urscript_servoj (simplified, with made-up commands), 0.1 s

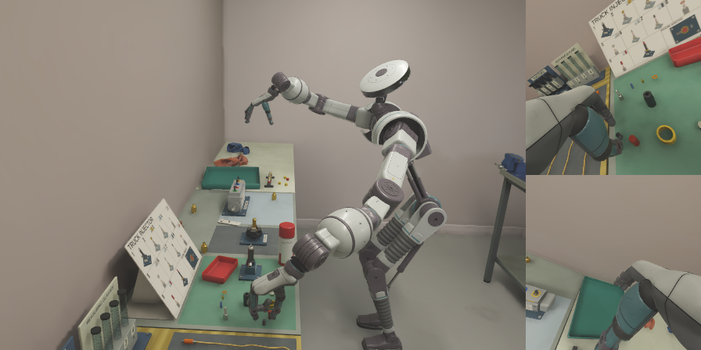R joints 122 53 -70 110 65 -97 63, 745 -250 407, 0 0 -100, 97 -23 0, 119, tips 21 -14 152, 30 130 154, 6 130 155. L joints 68 66 -18 30 86 -54 -41, 637 1001 40, 6 1 -100, -96 -26 -6, 18, tips 21 -32 153, 23 -85 155, 9 -55 93. Torso joints 437. Base. Camera 589 2071 834, 5 -95 -31, -100 -6 2
right: servoj([2.1235, 0.9307, -1.2250, 1.9125, 1.1412, -1.6863, 1.1057])
right: rq_move(0)
right: set_thumb([0.021, -0.014, 0.152])
right: set_index([0.030, 0.130, 0.154])
right: set_middle([0.006, 0.130, 0.155])
left: servoj([1.1900, 1.1603, -0.3195, 0.5235, 1.4930, -0.9388, -0.7223])
left: rq_move(217)
left: set_thumb([0.021, -0.032, 0.153])
left: set_index([0.023, -0.085, 0.155])
left: set_middle([0.009, -0.055, 0.093])
set_torso([0.437])
set_base([0.000, 0.000, 0.0000])

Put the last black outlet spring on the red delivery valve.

left: servoj([1.1993, 1.1449, -0.3174, 0.4950, 1.4899, -0.9298, -0.7460])
left: set_thumb([0.021, -0.031, 0.153])
left: set_middle([0.009, -0.055, 0.092])
set_base([0.000, 0.000, -0.0001])
